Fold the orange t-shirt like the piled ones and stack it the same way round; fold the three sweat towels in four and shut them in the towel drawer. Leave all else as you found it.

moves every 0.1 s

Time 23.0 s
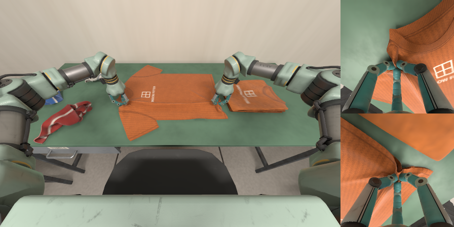C552 R569621367500600501502501400003t500494646i508507646m490507643e609550309 L429621366500600501499499600004t500506645i504490645m490493641e389557307 E500552

R500470496503500500500 L500470496503500500500
R500468495503500500500 L500467495503500500500
R500464495503500500500 L500464494503500500500
R500462494503500500500 L500462494503500500500
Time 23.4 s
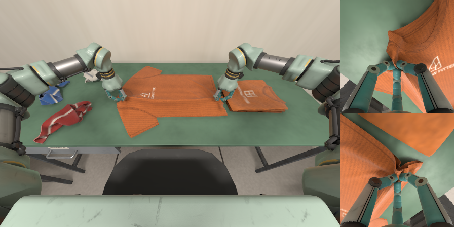C552 R569612366500600505502505400003t500494646i508507646m490507643e611545307 L429611365500600505499495600004t500506645i504490645m490493641e387551306 E500552

R500459493503500500500 L500459493503500500500
R500456493503500500500 L500457493503500500500
R500453493503500500500 L500454492503500500500
R500454493 L500454492503500500500
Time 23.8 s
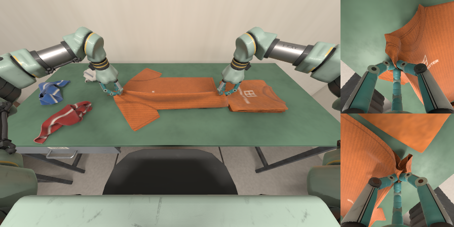C552 R569598364500600508501508400003t500494646i508507646m490507643e613537304 L429598363500600508499492600004t500506645i504490645m490493641e385544304 E500552

R500466494 L500466493
R500481496501500500500 L500480496
hold
R500497499
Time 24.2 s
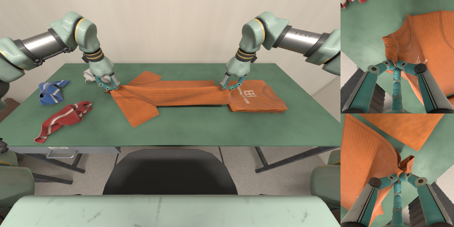C552 R569590363500600510501510400003t500494646i508507646m490507643e614533303 L429590362500599510499490599004t500506645i504490645m490493641e384539303 E500552

hold
hold
hold
hold
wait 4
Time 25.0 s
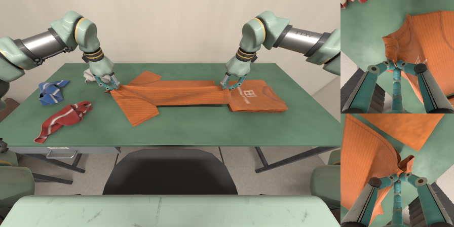C552 R569590363500600510501510400003t500494646i508507646m490507643e614533303 L429590362500599510499490599004t500506645i504490645m490494641e384539303 E500552

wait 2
R500482493502500500500 L500482493502500500500e499495498
R500465488503500500500 L500466487503500500500e497488495
R500452483504500500500 L500452483504500500500
R500448480505500500500 L500448480505500500500
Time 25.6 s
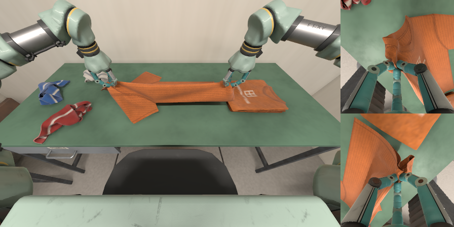C552 R569582360500599512501512401003t500494646i508507646m490507643e615529300 L430582359500599513499487599003t500506646i504490645m490494641e383536300 E500552

R500449480504500500500 L500448480505500500500
R500450481504500500500 L500450480504500500500
R500451481504500500500 L501451480504500500500
R500451480505500500500 L501452480504500500500
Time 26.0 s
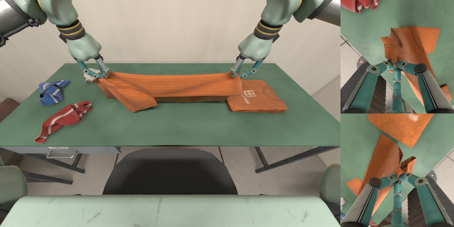C552 R569566355500598518501518402003t500494646i508507646m490507643e617521295 L430565354500598518499482598003t500506646i504490645m490494641e381528297 E500552

R500452479505500500500 L500452479505500500500
R500453479504500500500 L500453479505500500500
R500454479504500500500 L500454478504500500500
R500455479504500500500 L500455479504500500500t500469477
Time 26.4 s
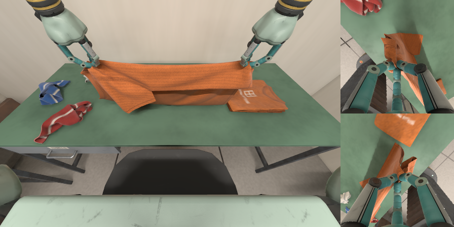C552 R569550349500597523501523403003t500494646i508507646m490507643e618514290 L430550347500597523499477597003t500506646i504490645m490494641e380520292 E500552

R500456479505500500500 L500456479504500500500
R500457478505500500500 L500457479505500500500
R500458478504500500500 L500458478505500500500
R500459477504500500500 L500459477504500500500
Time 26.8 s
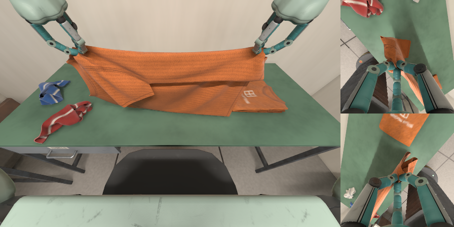C552 R569537342500596528501528404003t500494646i508507646m490507643e619507284 L430536341500596528499472596003t500506646i504490645m490494641e380512287 E500552

R500459477504500500500 L501459477504500500500
R500459476505500499500 L501459476505500500500
R500459475505500500500 L501459475505500500500
R500458473505500500500 L500459473505500500500
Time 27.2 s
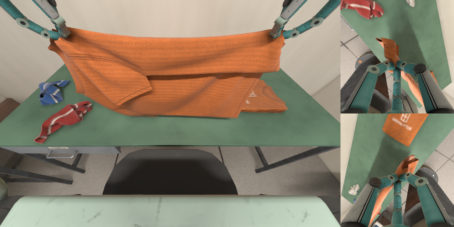C552 R569523335500594533501533406003t500494646i508507646m490507643e618500278 L430523334500594533499467594003t500506646i504490645m490494641e381505281 E500552

R500458472505500500500 L500458472505500500500
R500459472505500500500 L500459471505500500500t500469476
R500460472505500500500 L500460472505500500500
R500463473505500500500 L500462473505500500500
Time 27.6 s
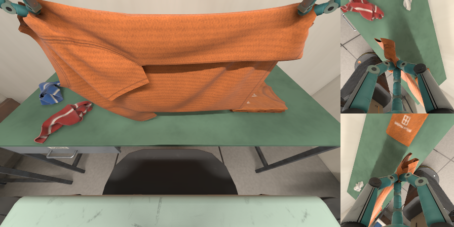C552 R569510327500592538501538408003t500494646i508507646m490507643e617494271 L430510325500592539499461592003t500506646i504490645m490494641e382497274 E500552

R500466475505500500500 L500466475505500500500
R500470476505500500500 L500470476505500500500
R500475479505500500500 L500475479506500500500
R500480482505500500500 L500480481505500500500
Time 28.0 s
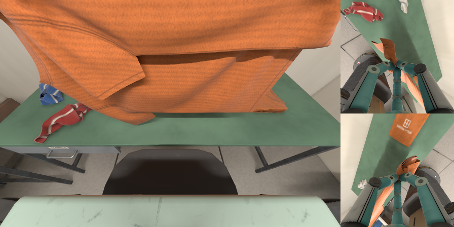C552 R569500319500590544501544410003t500494646i508507646m490507643e616490264 L430500318500590544499456590003t500506646i504490645m490494641e383492267 E500552

R500485484504500500500 L500485484504500500500
R500488487504500500500 L500488487503500500500
R500491489 L500491489503500500500
R500492490502500500500 L500492490
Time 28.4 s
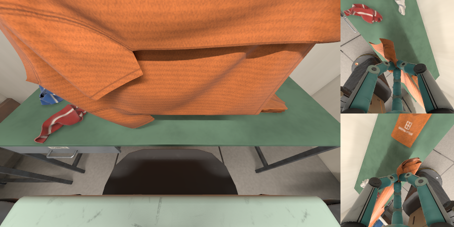C552 R569496315500588547501547412003t500494646i508507646m490507643e616488261 L430496314500588548499452588003t500506646i504490645m490494641e383490264 E500552

R500494491502500500500 L500494491502500500500
R500495492502500500500 L500495492502500500500
hold
hold
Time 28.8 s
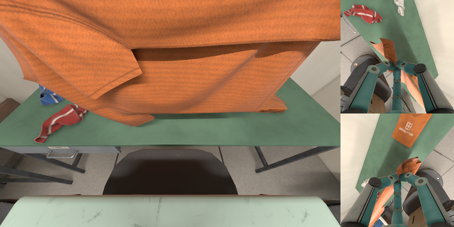C552 R569495313500587549501549413003t500494646i508507646m490507643e616488259 L430495312500587549499451587003t500506646i504490645m490494641e382490262 E500552

hold
hold
hold
hold
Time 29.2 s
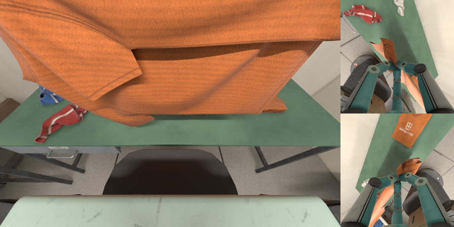C552 R569495313500587549501549413003t500494646i508507646m490507643e616488259 L430495312500587550499450587003t500506646i504490645m490494641e382490262 E500552

L500499498
hold
hold
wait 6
R501499487 L500499487
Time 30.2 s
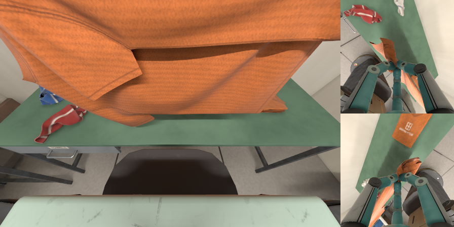C552 R569495313500587549501549413003t500494646i508507646m490507643e616488259 L430495312500587549499451587003t500506646i504490645m490494641e382490262 E500552

R501499476 L500499476
R501499467 L500499468
R500499465 L500498465
R500499467 L500499467
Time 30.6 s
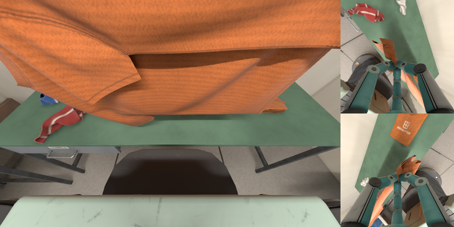C552 R569495304500587550501550413003t500494646i508507646m490507643e618488255 L430495302500587550499450587003t500506646i504490645m490494641e381490258 E500552

R500500471 L500500471
R500501475 L500501474
R500501477 L501501477
R500501479 L501501479
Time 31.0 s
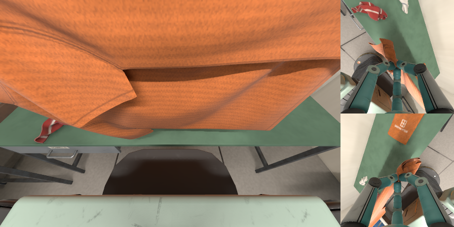C552 R569495296500587549501549413003t500494646i508507646m490507642e620489251 L430495294500587550499450587003t500506646i504490645m490494641e379490253 E500552

R501501481 L500501481
R501503484 L500503484
R501505486 L500505486
R500508488 L500508488
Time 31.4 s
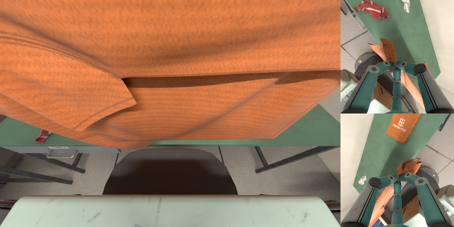C552 R569497291500587549501549413003t500494646i508507646m490507642e621490248 L430497290500587550499450587003t500506646i504490645m490494641e378490251 E500552

R500510490 L500510490
R500513492 L500513492
R500514494 L499514494e494510509
R500515495 L500515495
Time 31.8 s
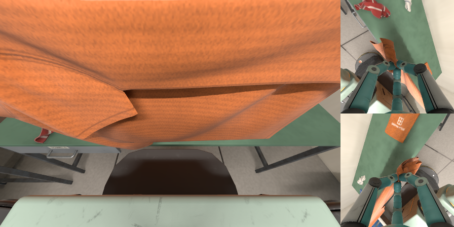C552 R569501289500587550501550413003t500494646i508507646m490507642e623492249 L430501287500587550499450587003t500506646i504490645m490494641e376493252 E500552

R500516497e507511510 L500516497
R500518498 L500518498
R500519499 L500519499
R500521500 L500521500
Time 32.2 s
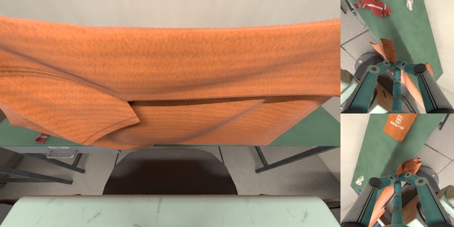C552 R569507288500587549501549413003t500494646i508507646m490507643e625496251 L430507287499587550499450587003t500506646i504490645m490494641e374496256 E500552

R500522500 L500522500
R500524501 L500524501
R500524502 L500523502
R500517501 L500517501
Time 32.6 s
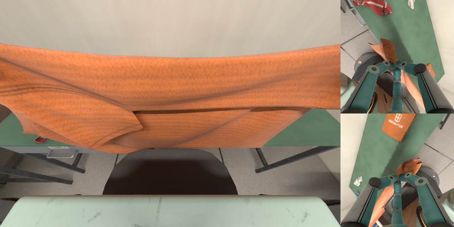C552 R569515289500587549501549413003t500494646i508507646m490507643e628500255 L430515288499587550499450587003t500506646i504490645m490494641e372501260 E500552

hold
hold
hold
hold
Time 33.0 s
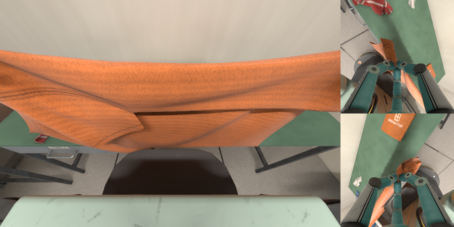C552 R569517289500587549501549413003t500494646i508507646m490507643e629501255 L431517288500587550499450587003t500506646i504490645m490494641e372502261 E500552

hold
hold
hold
R501499499
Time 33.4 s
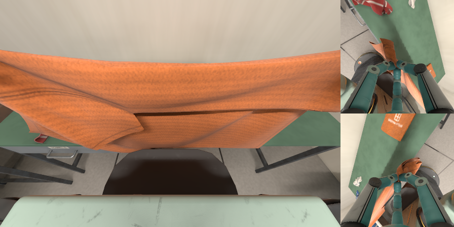C552 R569517289500587549501549413003t500494646i508507646m490507643e629501255 L431517288500587549499451587003t500506646i504490645m490494641e372502261 E500552

hold
hold
L500499499
hold
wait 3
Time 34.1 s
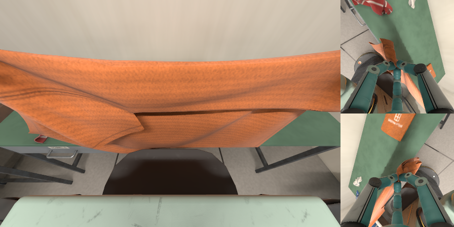C552 R569517289500587549501549413003t500494646i508507646m490507643e629502255 L431517288500587550499450587003t500506646i504490645m490494641e372503261 E500552

hold
hold
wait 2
R500509500 L499509499
R500520501501500500500 L499520501501500500500
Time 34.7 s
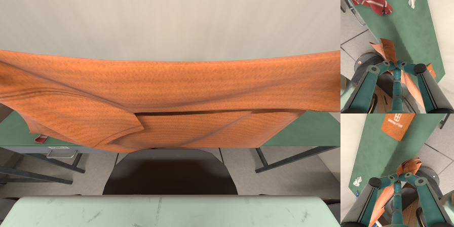C552 R569517289500587549501549413003t500494646i508507646m490507643e629502255 L430518288500587550499450587003t500506646i504490645m490494641e372503261 E500552

R500528503 L499528503e492516505
R500531504 L500530505e491517505
R500531506 L500530506
R500530507 L500530507
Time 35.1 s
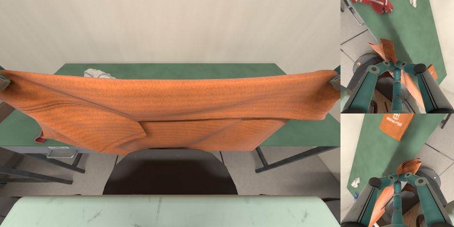C552 R569528291500587550501550413003t500494646i508507646m490507643e632507258 L430527290499586550499450586003t500506646i504490645m490494641e369508263 E500552

R500529509500501500500 L500530508
R500529510 L500529510
R500528511 L499528511
R500527512 L499527512
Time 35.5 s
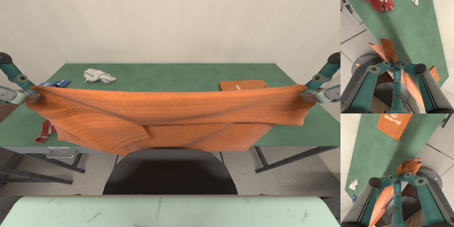C552 R569538295500587550501550413003t500494646i508507646m490507643e634513261 L430537293499587550499450587003t500506646i504490645m490494641e367514266 E500552

R500525513 L499524513
R500520512 L500517511
R500512508 L500509506
hold
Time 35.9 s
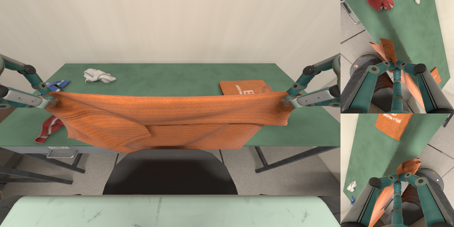C552 R569545299500587550500550413003t500494646i508507646m490507643e635516263 L430544297499587550499450587003t500506646i504490645m490494641e366519267 E500552

hold
hold
hold
hold
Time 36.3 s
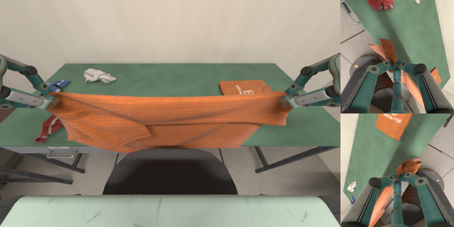C552 R569545299500587550501550413003t500494646i508507646m490507643e635517263 L430544297499587550499450587003t500506646i504490645m490494641e365519268 E500552

hold
hold
hold
hold
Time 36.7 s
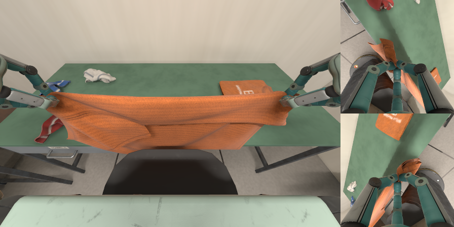C552 R569545299500587550501550413003t500494646i508507646m490507643e635517263 L430545298499587550499450587003t500506646i504490645m490494641e365519267 E500552

hold
hold
hold
hold
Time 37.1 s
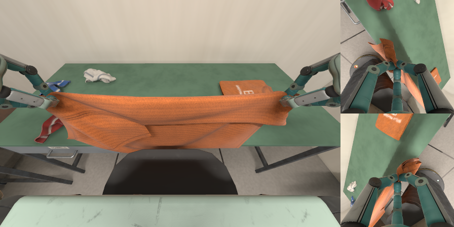C552 R569545299500587550501550413003t500494646i508507646m490507643e635517263 L430544298500587550499450587003t500506646i504490645m490494641e365519268 E500552

hold
hold
hold
hold
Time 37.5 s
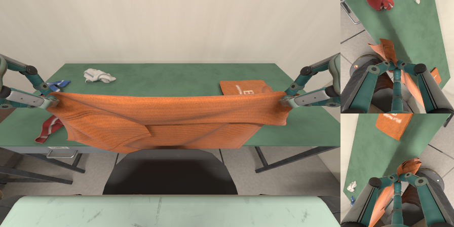C552 R569545299500587550501550413003t500494646i508507646m490507643e635517263 L430544298499587550499450587003t500506646i504490645m490494641e365519268 E500552

hold
hold
hold
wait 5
R500504507 L500504508
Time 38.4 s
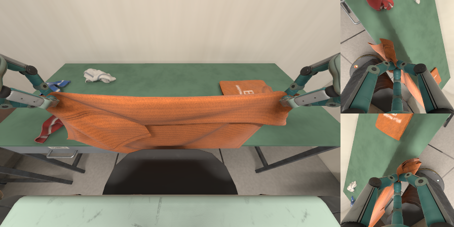C552 R569545299500587550501550413003t500494646i508507646m490507643e635517263 L430545298500587550499450587003t500506646i504490645m490494641e365519268 E500552

R500509515 L500509516
R500514522 L500514523
R499516525501500501500 L500516525
R499517525 L500518526
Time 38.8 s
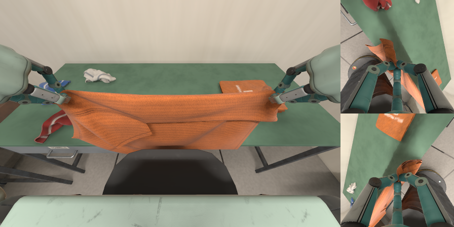C552 R569550307500587550500550413003t500494646i508507646m490507643e635519266 L430549305499587550499450587003t500506646i504490645m490494641e365522270 E500552

R499517525 L500518525
R500517525 L500518526
R500517526e499508509 L500518526
R500517527 L500519527
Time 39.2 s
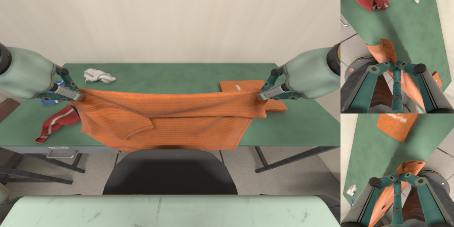C552 R569556315500587550500550413003t500494646i508507646m490507643e635523269 L430556314500587550499450587003t500506646i504490645m490494641e365526273 E500552

R499518527 L500519528
R499518528501499500500 L500519529
R499519528 L500519529
R500519529 L500520529
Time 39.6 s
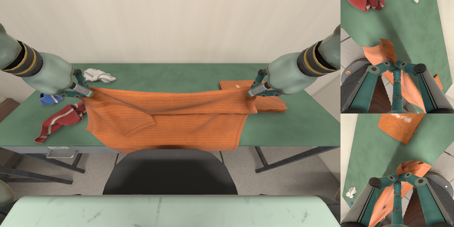C552 R568562325499587550501550413003t500494646i508507646m490507643e634525273 L430562324500587550499450587003t500506646i504490645m490494641e366530276 E500552

R500520529 L500520529
R500520530 L500521530
R500521531 L499522531
R500522532 L499522532
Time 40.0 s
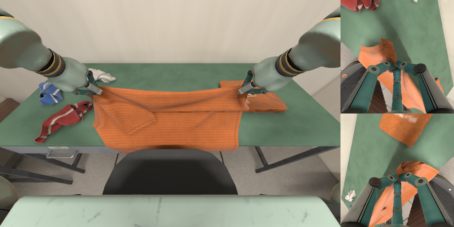C552 R568569335499587550501550413003t500494646i508507646m490507643e633529277 L430570334500587550499450587003t500506646i504490645m490494641e367535280 E500552

R500523532 L499523532e505511512
R500523532 L500523533
R500523533 L500523533
R500523533 L500524533
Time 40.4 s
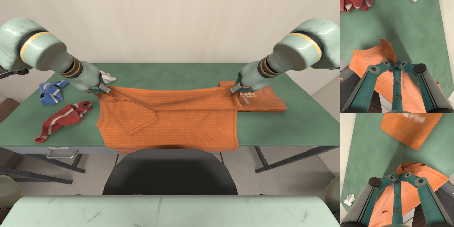C552 R568578346499587550501550413003t500494646i508507646m490507643e631533283 L430578345499587550499450587003t500506646i504490645m490494641e368539284 E500552

R500523534 L500524534
R499523534 L500523534
R499524534 L500523534
R500523534e488510519 L500523534
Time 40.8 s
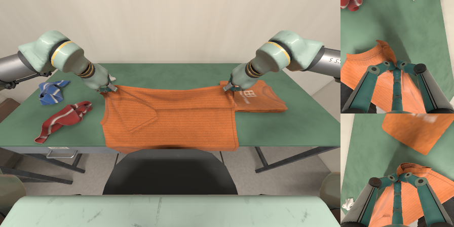C552 R568586358499587550501550413003t500494646i508507646m490507643e628537289 L430586357499587550499450587003t500506646i504490645m490494641e371543289 E500552

R500523534 L499522534
R500522534 L499521534
R499521534 L500521533
R499521534 L500521534501500500500
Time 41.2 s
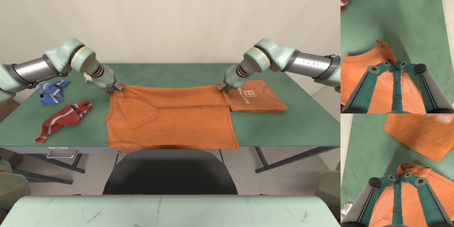C552 R568594369499587550501550413003t500494646i508507646m490507643e624540295 L430594368500587550499450587003t500506646i504490645m490494641e375548294 E500552

R500520534 L500521534502500500500
R500521535502500500500 L500520535
R500521535 L500521535503500500500
R499521536503500500500 L500520536
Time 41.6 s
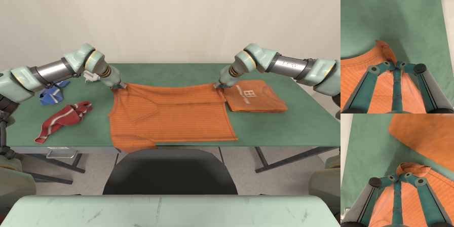C552 R568601381499586551501551414003t500494646i508507646m490507643e619545300 L430601380499586551499449586003t500506646i504490645m490494641e379552299 E500552

R499520536503500500500 L500521536
R500520536 L499520536502500500500
R500520536503500500500 L500520536503500500500
R500519535 L500519535
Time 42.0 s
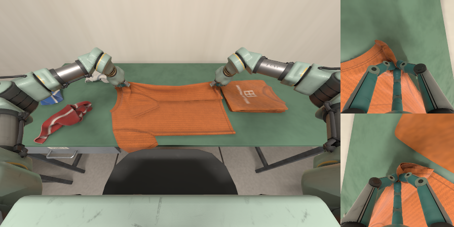C552 R568608393499585553501553415003t500494646i508507646m490507643e613550306 L430608392500585553499447585003t500506646i504490645m490494641e386557304 E500552

R500518534503500500500 L500519534503500500500
R500517533 L500517532
R500516531503500500500 L500516531503500500500
R499514529 L500514529
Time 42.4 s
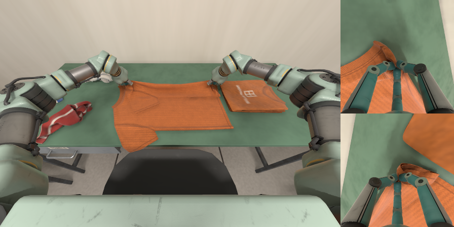C552 R568614405499584555501555416003t500494646i508507646m490507642e606555311 L430614403500584555500445584003t500506646i504490645m490494641e393562310 E500552

R499512527 L500513527
R499511525503500500500 L500510525503500500500
R500510523 L500509523
R500508522503500500500 L500509522503500500500
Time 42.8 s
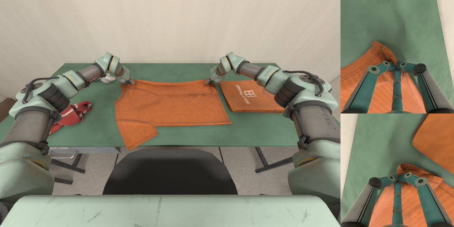C552 R568618413499583557501557418003t500494646i508507646m490507642e598559315 L429618412500583556500444583003t500506646i504490645m490494641e400565314 E500552

R500508521503501500500 L500508521503500500500
R500507520503501500500 L499507520503500500500
R500507519503500500500 L500507519503500500500
R499506517503500500500 L500506517503500500500
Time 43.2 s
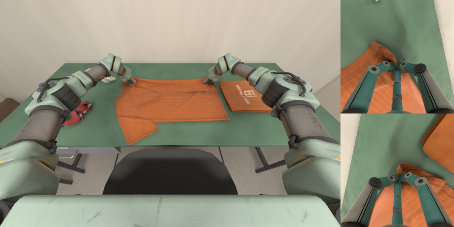C552 R568621420499581559500559419003t500494646i508507646m490507642e591562319 L429621419500581558500442581003t500506646i504490645m490494641e407567317 E500552

R500505516503500500500 L500505516503499500500
R499504515503500500500 L500504515503499500500
R500503513503500500500 L500503513503500500500
hold
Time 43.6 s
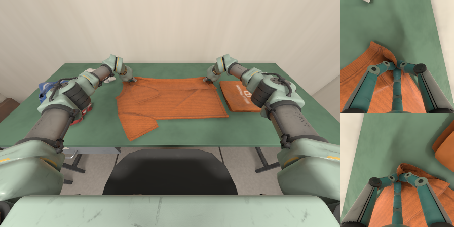C552 R567623426499579561500561421003t500494646i508507646m490507642e584565321 L429623425500579561500439579003t500506646i504490645m490494641e414568319 E500552

R500499503 L501499503502500500500
L500498499
hold
hold
